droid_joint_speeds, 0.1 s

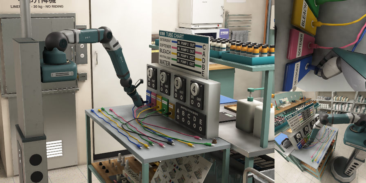R joints -26 81 74 -10 148, 686 304 49, 66 67 -35, 0 -46 -89, 0, tips 15 37 124, 17 55 126, 6 43 74. Torso joints 879. Camera -388 -2023 707, 40 89 -22, 91 -41 0

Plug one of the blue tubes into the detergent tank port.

[0.00, 0.00, 0.00, 0.00, 0.00, 0.99, 0.003, 0.039, -0.024, 0.002, -0.024, -0.035, 0.000, 0.000, 0.000, 0.000]
